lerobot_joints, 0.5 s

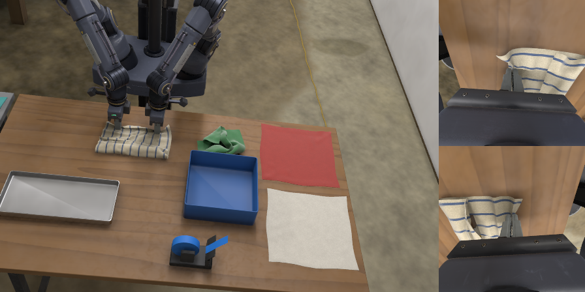R joints -15 41 6 110 -35 43 -41, 412 -76 14, 0 0 -100, -100 0 0, 2. L joints -23 41 -2 109 -27 40 -47, 412 67 14, 0 0 -100, 100 0 0, 2. Torso joints 415. Base. Camera 1624 181 1248, -68 7 -73, -3 99 12
{"right_j1.pos": -15.4, "right_j2.pos": 40.5, "right_j3.pos": 6.0, "right_j4.pos": 109.8, "right_j5.pos": -34.6, "right_j6.pos": 42.8, "right_j7.pos": -41.2, "right_grip.pos": 2, "left_j1.pos": -22.7, "left_j2.pos": 41.0, "left_j3.pos": -2.0, "left_j4.pos": 109.3, "left_j5.pos": -27.1, "left_j6.pos": 40.3, "left_j7.pos": -46.5, "left_grip.pos": 2, "t1.pos": 415.0, "forward.pos": 0.0, "left.pos": 0.0, "turn_left.pos": 0.0}

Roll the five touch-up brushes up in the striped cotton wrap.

{"right_j1.pos": -12.9, "right_j2.pos": 40.0, "right_j3.pos": 9.5, "right_j4.pos": 101.2, "right_j5.pos": -29.0, "right_j6.pos": 54.6, "right_j7.pos": -48.0, "right_grip.pos": 3, "left_j1.pos": -20.0, "left_j2.pos": 40.2, "left_j3.pos": 1.4, "left_j4.pos": 100.9, "left_j5.pos": -22.6, "left_j6.pos": 52.7, "left_j7.pos": -52.4, "left_grip.pos": 3, "t1.pos": 414.9, "forward.pos": -0.1, "left.pos": 0.1, "turn_left.pos": 0.0}
